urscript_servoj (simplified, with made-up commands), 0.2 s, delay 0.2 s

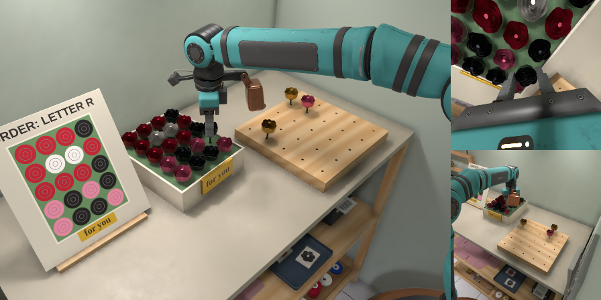R joints -16 12 90 0 78 142, 748 202 914, 0 0 -100, 81 -58 0, 41. Camera 71 706 1515, 60 -50 -63, -63 -77 1
servoj([-0.2864, 0.2089, 1.5739, -0.0023, 1.3582, 2.4797])
rq_move(160)

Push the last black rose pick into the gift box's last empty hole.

servoj([-0.2849, 0.2149, 1.6178, -0.0036, 1.3073, 2.4787])
rq_move(170)
